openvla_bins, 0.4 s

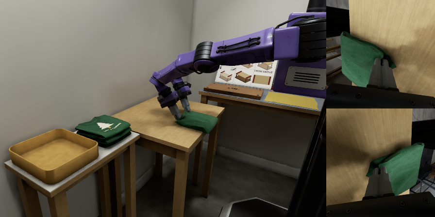R 137 4 1133, 33 94 -5, 77 -30 -56, 4. L 75 39 1029, 47 86 18, -77 30 57, 4. Base. Camera 1149, 4 -94 -34

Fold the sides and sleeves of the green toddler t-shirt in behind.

128 128 128 128 128 128 56 128 127 128 128 128 128 54 128 128 128
